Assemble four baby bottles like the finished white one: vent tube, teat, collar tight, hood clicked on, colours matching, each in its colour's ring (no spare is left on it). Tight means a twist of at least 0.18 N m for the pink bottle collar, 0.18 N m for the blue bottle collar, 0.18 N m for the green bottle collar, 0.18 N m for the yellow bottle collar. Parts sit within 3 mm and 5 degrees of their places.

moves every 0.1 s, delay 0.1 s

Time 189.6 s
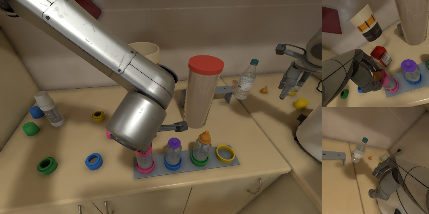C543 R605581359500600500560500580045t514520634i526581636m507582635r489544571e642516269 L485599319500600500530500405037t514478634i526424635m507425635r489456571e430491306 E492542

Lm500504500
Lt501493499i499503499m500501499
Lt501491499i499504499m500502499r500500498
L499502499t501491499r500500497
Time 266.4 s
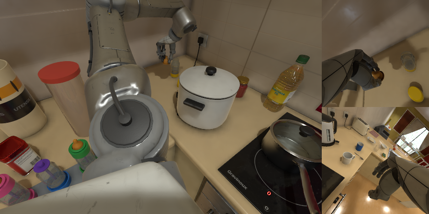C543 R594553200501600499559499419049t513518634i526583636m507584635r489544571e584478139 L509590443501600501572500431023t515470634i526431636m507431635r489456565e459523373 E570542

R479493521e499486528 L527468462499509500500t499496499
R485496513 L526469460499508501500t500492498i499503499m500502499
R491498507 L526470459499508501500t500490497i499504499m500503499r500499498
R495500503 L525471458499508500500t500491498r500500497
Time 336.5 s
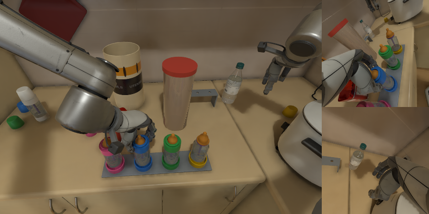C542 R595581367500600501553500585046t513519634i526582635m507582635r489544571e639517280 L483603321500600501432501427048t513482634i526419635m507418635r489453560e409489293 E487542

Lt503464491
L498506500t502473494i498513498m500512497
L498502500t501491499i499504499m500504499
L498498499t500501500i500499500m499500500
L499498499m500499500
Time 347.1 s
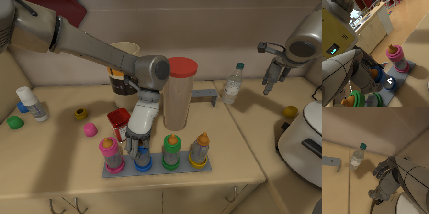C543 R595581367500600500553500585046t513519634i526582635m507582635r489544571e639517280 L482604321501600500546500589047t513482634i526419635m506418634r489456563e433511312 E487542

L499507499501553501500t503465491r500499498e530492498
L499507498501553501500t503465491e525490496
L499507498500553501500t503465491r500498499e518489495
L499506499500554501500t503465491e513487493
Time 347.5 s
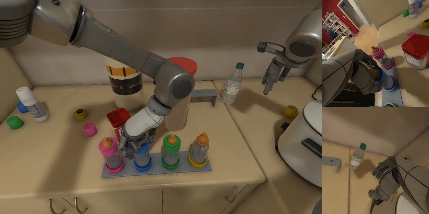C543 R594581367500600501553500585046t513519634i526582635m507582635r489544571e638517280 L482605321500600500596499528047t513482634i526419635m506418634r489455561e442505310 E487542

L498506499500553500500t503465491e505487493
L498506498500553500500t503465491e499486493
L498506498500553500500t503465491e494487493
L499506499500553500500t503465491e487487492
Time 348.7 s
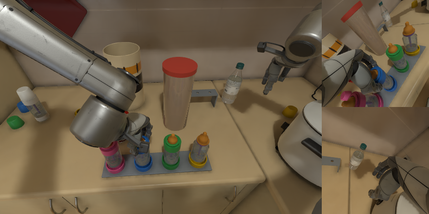C542 R595581367500600501553500585046t513519634i526582635m507582635r489544571e639517280 L483605321500600500454500411047t513482634i526419635m506418634r489453560e414488295 E487542

L498505500500521500500t503465491
L498506500500511500500t503465491
L498506499500504499500t503465491
Lt503465491
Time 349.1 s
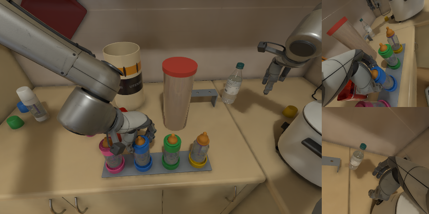C542 R595581367500600501553500585046t513519634i526582635m507582635r489544571e639517280 L483605321500600500433500426047t513482634i526419635m506418634r489453560e413486293 E487542

Lt503465491
L499505500t502473494i498513497m500512497
L499501500t501491499i499504499m500504499
L499497500t500501500i500499500m500499500
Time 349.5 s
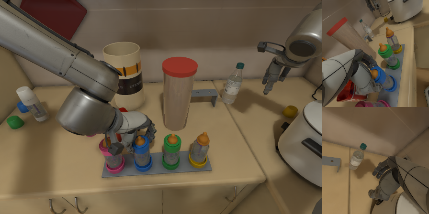C542 R595581367500600501553500585046t513519634i526582635m507582635r489544571e639517280 L483604321500600500432500426048t513482634i526419635m506418634r489453560e413486293 E487542

L499497499
L499497498500498500500i500499500
L499492498500488500500t500500499m500499500
L499488498500475500500t500502500i500497500m500497500
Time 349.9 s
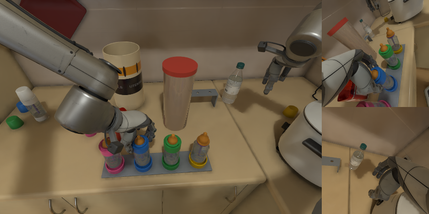C543 R595581367500600500553500585046t513519634i526582635m507582635r489544571e639517279 L483603321500600500435500424052t513485634i526417635m506416634r489453560e413485291 E487542

L499489498500463500500t499506500i500493500m500493500r500501503e516499505
L499492499500454501500m500493500r500501506e533497509
L500495499500450501500t500502500m500496500r500501506e544499512
L500499499500451501500m501500501r500501506e547502512
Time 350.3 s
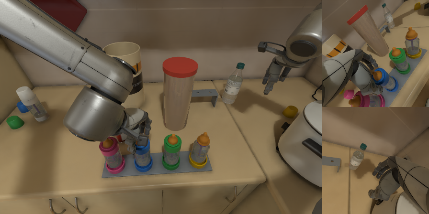C543 R595581367500600501553500585046t513519634i526582635m507582635r489544571e639517280 L483599321501600499489499401064t512490634i526410635m506409634r489454565e424484294 E487542

L499500498501459501500i499500500r500502505
L499500498501468501500t501497500i499502500r500502504
L499500498500482501500t501494500i500506500m500504500
Lm500505500
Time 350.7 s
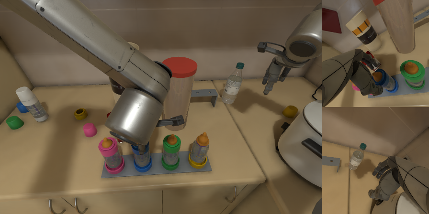C543 R595581367500600500553500585046t513519634i526582635m507582635r489544571e639517280 L482599321500600500544500410061t512488634i525411635m507410635r489457571e436485297 E487542

Lt501495501i500505501m500505500
Lt501496500i500505500m500505500
Li500505500m500505500
Lt501496500i500506500m500505500
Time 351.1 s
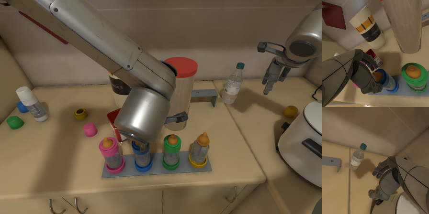C543 R595581367500600501553500585046t513519634i526582635m507582635r489544571e639517280 L483599321500600500545500411048t513481634i526418635m507417635r489457571e436485297 E487542

Li500505500m500505500
Lt501497500i500505500m500505500
Lt501496500i500506500m500505500
Li500505500m500505500
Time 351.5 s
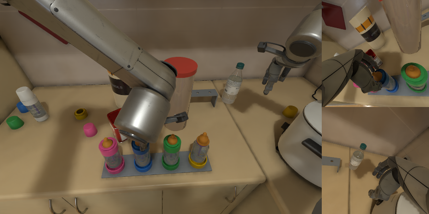C543 R595581367500600500553500585046t513519634i526582635m507582635r489544571e639517280 L483599321500600500545500411038t514478634i526424635m507423635r489457571e436485297 E487542

Lt500501500i499500500m500505500
Li500499500m500505500
Lt501493499i499505499m500502499
Lt501489499i500506499r500500499
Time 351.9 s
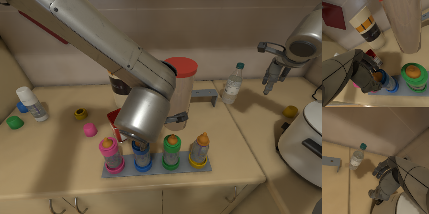C543 R595581367500600500553500585046t513519634i526582635m507582635r489544571e639517280 L483599321500600500545500411037t514480634i526425636m507428636r489457571e436485297 E487542

L499504499t501490499r500499498
L499507499t501492499m500503499r500500497
L499509498t500492499i499505499r500499497
L499511498t500492499
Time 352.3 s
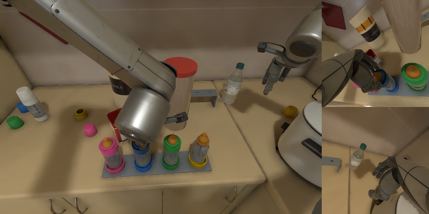C542 R595581367500600501553500585046t513519634i526582635m507582635r489544571e639517280 L482600321500600500545501411034t514477634i526426635m507427635r489456569e437486298 E487542

L499511499t501492499
Lt501492499
Lt501492499
Lt501492499
L499511498
L499513498499503500500
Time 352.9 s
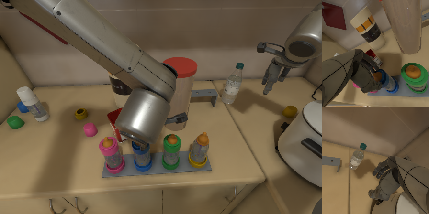C542 R595581367500600501553500585046t513519634i526582635m507582635r489544571e639517281 L482600322500600501545501411035t514478634i526427635m507427635r489456567e437486298 E487542

L499516498499506500500
L499516498498511500500
L499516498498517500500e493507505
L499515498498521500500e489506503
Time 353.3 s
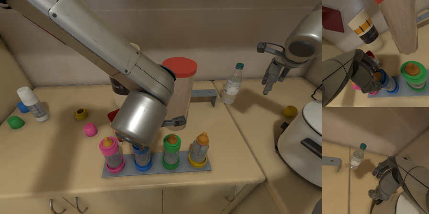C542 R595581367500600501553500585046t513519634i526582635m507582635r489544571e639517281 L482600322500600502534502406036t514479634i525427635m507428634r489456567e434486298 E487542

L499515498497523500500e486507504
L500515497497523500500e484508504
L499515497497522500500e485509504
L499515497497518500500
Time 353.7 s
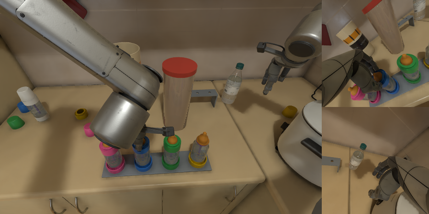C542 R595581367500600501553500585046t513519634i526582635m507582635r489544571e639517281 L483600322500600502503502400036t514479634i524426635m507428634r489456567e427484296 E487542

L499515497497514500500
hold
L499515496497504500500
hold
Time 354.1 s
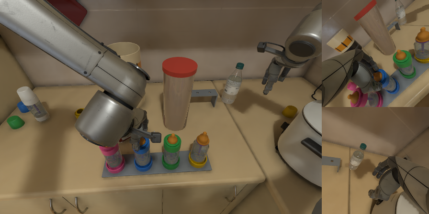C542 R595581367500600501553500585046t513519634i526582635m507582635r489544571e639517281 L483600323500600502488502401036t514479634i524427635m507428634r489456567e423484295 E487542

hold
hold
hold
hold
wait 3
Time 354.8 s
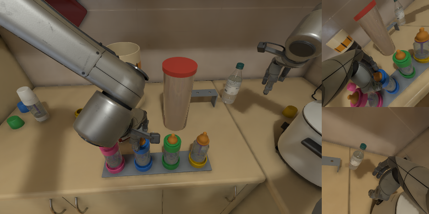C542 R595581367500600501553500585046t513519634i526582635m507582635r489544571e639517281 L483600322501600502487502401036t514479634i524427635m507428634r489456567e423484295 E487542

hold
hold
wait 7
R493494498500504500500t500499500i500502500m500502500 L499506497t500495500i500503500m500501500
R486489496500509500500 L499498497t500499500i500501500m500501500
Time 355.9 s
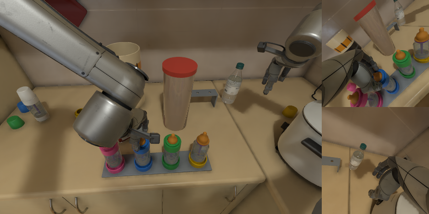C542 R594580367499600501555500584046t513519634i526582635m507582635r489544571e638517281 L483599322501600502487502401036t514479634i525426635m507427635r489456567e423484294 E487542

R475485493500512500500 L499497498t500501500i500500499m500500499
R465482490499514499500t500499500e477475529 L499497498t500502500i500499500m500499500
R457480488499517499500e468469536 L498497497500500500500i500498500m500498500
R453479487500518500500e463469537 L498496498t500502500i500498500m500498500
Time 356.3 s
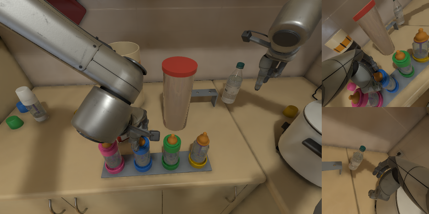C543 R580573363500600500572500570049t513518634i526584635m507584635r489544571e629507292 L483598321500600500486500401038t513480634i525425635m507427634r489456567e422482292 E487542

R456482489500516500500 L499490498t499505500i500493501m500491501r500501502
R463485491499514500500 L500483499t499507500i500489501m500487501r500501503
R473490493499511500500 L500478499500499500500t499509500i501487501m500486501r500501503e497486485
R481493495500508500500 L499476497500498500500i501490500m500490500r500500502e496484482
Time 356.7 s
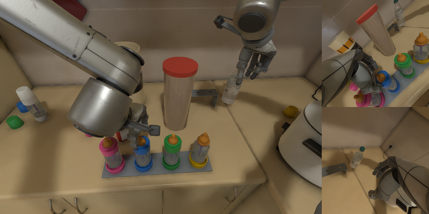C543 R565567359500600501585500553049t513518634i526584635m507584635r489544571e616498303 L483592321500600500487500401057t512487634i525415636m507414635r489457570e421478287 E487542

R488496496500506500500 L492474494500493500500t500503500
R492498497499504500500 L482472492500487500500r500500501
L470474488500482500500t500499500
L461477486500479500500e478487471
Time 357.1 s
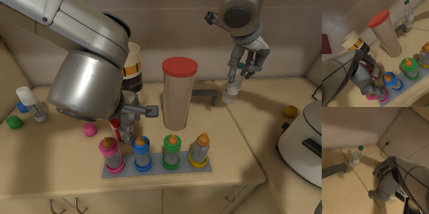C543 R561566359500600500588500547049t513518634i526584635m507584635r489544571e612496306 L475580318500600500505500400065t512490634i526409636m507409635r489457571e415470276 E487542

L455481485499478500500e475490470
L453484485499479501500e473494471
L451488486500479501500e471498473
L450490487500480501500e470502473
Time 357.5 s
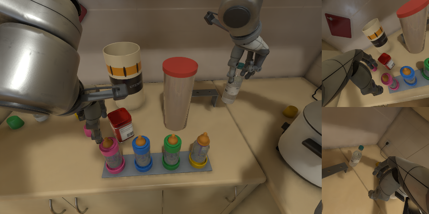C543 R561566359500600500588500547049t513518634i526584635m507584635r489544571e612496306 L456573312501600501536500407064t512489634i526409636m507409635r489457571e403467262 E487542

L450491487499481501500e463510477
L449492488499481501500e458517479
L448494488499480501500e461519477
L448495488500481501500e460524477
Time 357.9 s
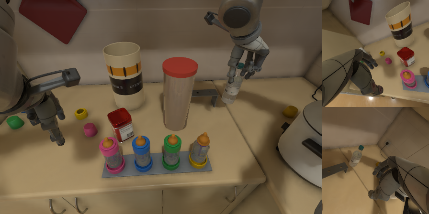C543 R561566359500600500588500547049t513518634i526584635m507584635r489544571e612496306 L434569307501600500562499421064t512489634i526409636m507409635r489457571e385473250 E487542

L449495488500482501500e461527476
L448496489500481501500e463530477
L448497489499481502500e468529476
L448497489499481502500
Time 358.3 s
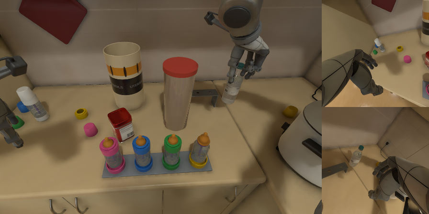C543 R561566359500600500588500547049t513518634i526584635m507584635r489544571e612496306 L412567303501600500581499441064t512489634i526409636m507409635r489457571e368486237 E487542

L449497490500481502500e475529476
L450497490500481501500
L449498489499480501500
L450499489499480502500
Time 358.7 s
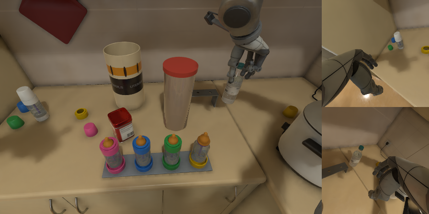C543 R561566359500600500588500547049t513518634i526584635m507584635r489544571e613496306 L390566298502600500594498466064t512489634i526409636m507409635r489457571e358499225 E487542

L457499490500482502500
L465499492500484502500
R501500499 L474500494500487502500
L482500495500491501500
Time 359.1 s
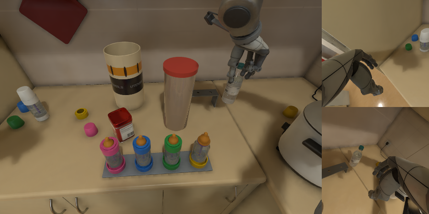C543 R561566359500600500588500547049t513518634i526584635m507584635r489544571e613496306 L374566295501600500599499489064t512489634i526409636m507409635r489457571e355506219 E487542

L490501496500494501500
L494501497500495501500
hold
hold
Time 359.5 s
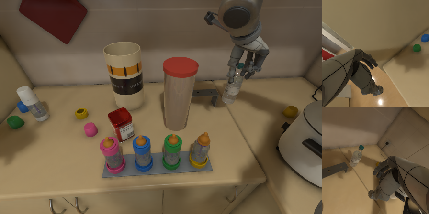C543 R561566359500600500588500547049t513518634i526584635m507584635r489544571e613496306 L371566294501600500600499497064t512489634i526409636m507409635r489457571e355507218 E487542

hold
hold
L501499499
R502500499 L502499499
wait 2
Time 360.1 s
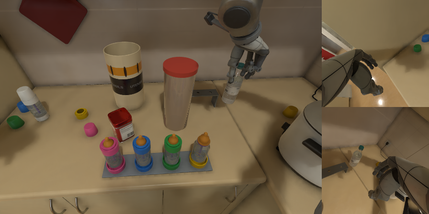C543 R561566359500600500588500547049t513518634i526584635m507584635r489544571e613497306 L371566294500600500600500496064t512489634i526409636m507409635r489457571e355507218 E487542

hold
hold
B500502491
B500505476
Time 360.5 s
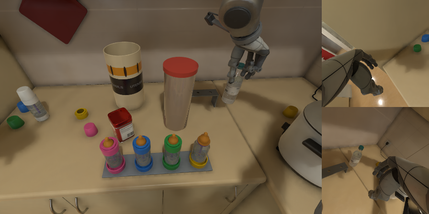C543 R561566359500600500588500547049t513518634i526584635m507584635r489544571e613496306 L371566294500600500600500496064t512489634i526409636m507409635r489457571e355507218 E487542

B501509460
B502512447
B502514438
B502514434
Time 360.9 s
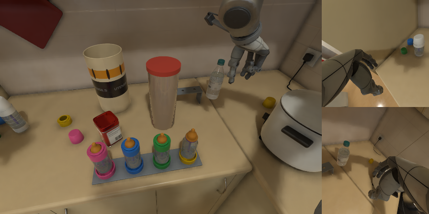C543 R561566359500600500588500547049t513518634i526584635m507584635r489544571e613497306 L371566295500600500600500496064t512489634i526409636m507409635r489457571e355507218 E487542

B502514435
B501513441
B501511451
R501499498 B501508464
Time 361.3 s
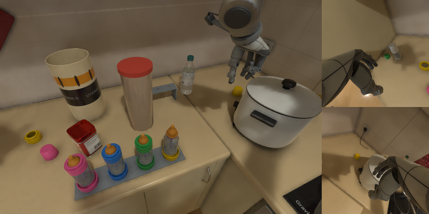C543 R561566359500600500588500547049t513518634i526584635m507584635r489544571e613497306 L371566294500600500600500497064t512489634i526409636m507409635r489457571e355507218 E487542

B501504481
hold
hold
hold
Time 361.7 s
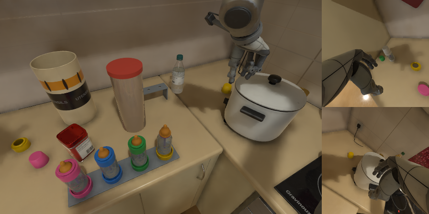C543 R562566359500600500588500547049t513518634i526584635m507584635r489544571e613497306 L371566294500600500600500496064t512489634i526409636m507409635r489457571e355507218 E487542

hold
hold
hold
E503500
E521500
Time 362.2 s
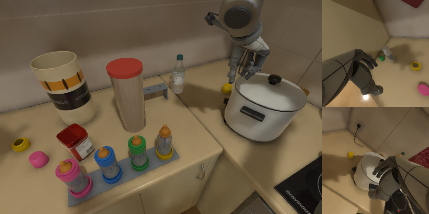C543 R562566359500600500588500547049t513518634i526584635m507584635r489544571e613497306 L372566295500600500600500496064t512489634i526409636m507409635r489457571e355507219 E487542

E549500
E574500
E581500
E565500
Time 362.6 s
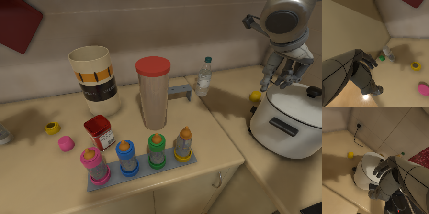C543 R593566338500600500597500523049t513518634i526584635m507584635r489544571e629497274 L393566325500600500596500471064t512489634i526409636m507409635r489457571e357507256 E502542

hold
hold
hold
hold
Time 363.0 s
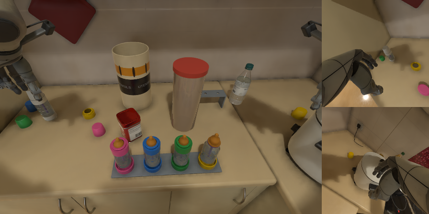C543 R607566325500600500599500510049t513518634i526584635m507584635r489544571e634497257 L406566338500600500591500459064t512489634i526409636m507409635r489457571e362507274 E509542

hold
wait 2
L500504505500502500500t499503500i500496500m500496500
L501509512500503500500
L502517519500504500500i500497500m500497500
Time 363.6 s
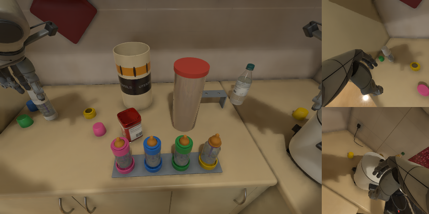C543 R607566325500600500599500510049t513518634i526584635m507584635r489544571e634497257 L407569341500600500590500456069t512491634i526406636m507406635r489457571e363506276 E510542

L503525525500505500500
L504532530501505500500
L504536533501505500500e514502530
L505537534501506500500e515505532
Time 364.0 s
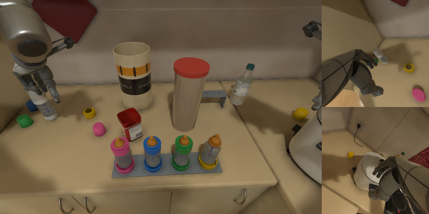C543 R607566325500600500599500510049t513518634i526584635m507584635r489544571e634497257 L408582354500600499586500450071t512492634i526405636m507405635r489457571e368505287 E510542

L505537534501506499500e517505533
L505537534502505499500e520505534
L505537534502505500500
L505537534502506500500
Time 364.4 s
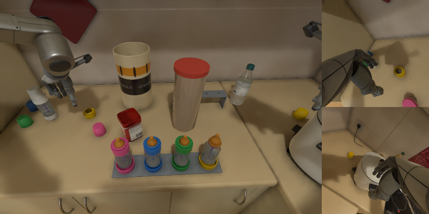C543 R607566325500600500599500510049t513518634i526584635m507584635r489544571e634497256 L410599370500600499582500443071t512492634i526405636m507405635r489457571e377508302 E510542

L505536532501505499500
L504533527501504500500
L503529521502504500500
L501522513
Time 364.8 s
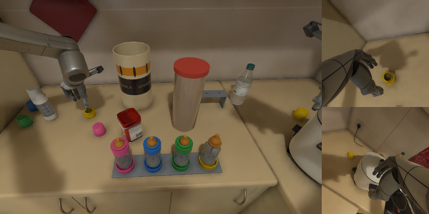C543 R607566325500600500599500510049t513518634i526584635m507584635r489544571e634496256 L412615382499600499578500437071t512492634i526405636m507405635r489457571e383514313 E510542

L500515506
L501510501501501499500
L500506500
L499502499
